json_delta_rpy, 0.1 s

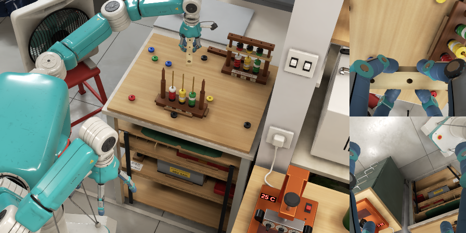R 349 -296 1197, 0 0 -100, 0 100 0, 126, tips 0 -73 123, 72 0 123, 0 72 123, -72 0 123. L 545 512 978, 0 0 -100, 72 -69 0, 31, tips 0 23 122, 23 0 123, 0 -21 123, -22 0 122. Base. Camera 543 -1028 2349, -2 65 -76, 100 6 3

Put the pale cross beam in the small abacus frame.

{"left": {"position": {"x": -1.4, "y": -7.8, "z": 5.3}, "rotation": {"roll": 0.0, "pitch": 0.0, "yaw": 4.2}, "grip": 0.13}}
